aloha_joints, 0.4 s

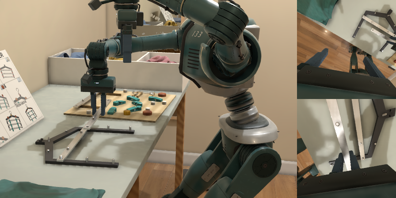R joints 82 12 -83 89 82 -96 0, 443 10 97, 0 -1 -100, 97 -23 0, 19. L joints 146 63 -115 103 -61 109 -140, 371 330 346, 0 0 -100, 0 -100 0, 110. Torso joints 346. Base. Camera 451 1630 556, -11 -96 -25, -99 11 2
[2.540, 1.100, -2.002, 1.806, -1.057, 1.909, -2.441, 1.00, 1.430, 0.210, -1.447, 1.559, 1.433, -1.673, -0.005, 0.18, 0.346, 0.000, 0.000, 0.000]

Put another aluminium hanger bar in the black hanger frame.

[2.539, 1.100, -2.002, 1.808, -1.057, 1.908, -2.440, 1.00, 1.443, -0.032, -1.455, 1.325, 1.417, -1.655, -0.008, 0.09, 0.347, 0.000, 0.000, 0.000]
